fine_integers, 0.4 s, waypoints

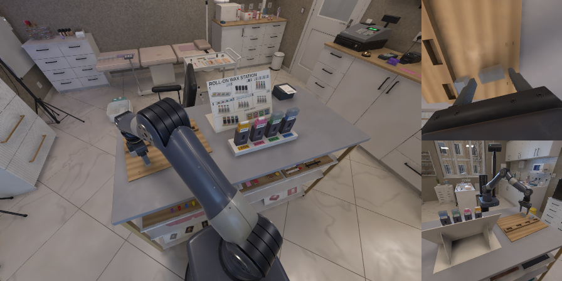R 567 289 942, 0 0 -100, -96 -29 0, 74. Base. Head -18 48. Camera 17 130 1575, 64 -21 -74, -32 -95 0
56739,28930,94249,-25269,18650,-42,7410,0,0,0,-3221,8315

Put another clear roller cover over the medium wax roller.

56853,29173,90993,-25363,18556,-38,7410,1,0,-1,-3214,8315
